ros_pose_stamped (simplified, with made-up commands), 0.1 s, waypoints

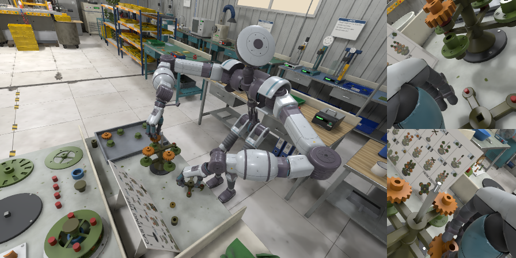R 749 -81 966, -3 1 -100, 91 42 -3, 14, tips 22 41 153, 34 74 155, 8 76 154. L 699 243 824, 0 0 -100, -74 67 0, 51, tips 21 -22 153, 34 -93 155, 9 -94 154. Base. Camera 1133 718 1643, -53 -63 -57, -81 57 12
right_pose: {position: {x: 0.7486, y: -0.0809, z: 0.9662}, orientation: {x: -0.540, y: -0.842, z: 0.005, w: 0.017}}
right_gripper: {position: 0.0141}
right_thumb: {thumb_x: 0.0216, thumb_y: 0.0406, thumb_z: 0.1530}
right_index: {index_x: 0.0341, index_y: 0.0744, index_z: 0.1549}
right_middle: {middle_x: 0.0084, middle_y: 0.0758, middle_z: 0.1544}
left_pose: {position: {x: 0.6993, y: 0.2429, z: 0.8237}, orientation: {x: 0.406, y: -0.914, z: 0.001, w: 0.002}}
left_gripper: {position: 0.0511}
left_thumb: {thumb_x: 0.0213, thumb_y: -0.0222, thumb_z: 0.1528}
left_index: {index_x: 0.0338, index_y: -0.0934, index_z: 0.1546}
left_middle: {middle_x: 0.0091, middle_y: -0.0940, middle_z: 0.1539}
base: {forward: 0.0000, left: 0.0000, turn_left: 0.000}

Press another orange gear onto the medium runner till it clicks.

right_pose: {position: {x: 0.7502, y: -0.0820, z: 0.9642}, orientation: {x: -0.540, y: -0.841, z: 0.004, w: 0.017}}
right_gripper: {position: 0.0008}
right_thumb: {thumb_x: 0.0217, thumb_y: 0.0487, thumb_z: 0.1505}
right_index: {index_x: 0.0331, index_y: 0.0699, index_z: 0.1534}
right_middle: {middle_x: 0.0084, middle_y: 0.0718, middle_z: 0.1529}
left_pose: {position: {x: 0.6988, y: 0.2423, z: 0.8244}, orientation: {x: 0.407, y: -0.914, z: 0.002, w: -0.002}}
left_gripper: {position: 0.0515}
left_thumb: {thumb_x: 0.0214, thumb_y: -0.0222, thumb_z: 0.1529}
left_index: {index_x: 0.0339, index_y: -0.0936, index_z: 0.1543}
left_middle: {middle_x: 0.0091, middle_y: -0.0947, middle_z: 0.1540}
base: {forward: -0.0003, left: 0.0000, turn_left: 0.000}
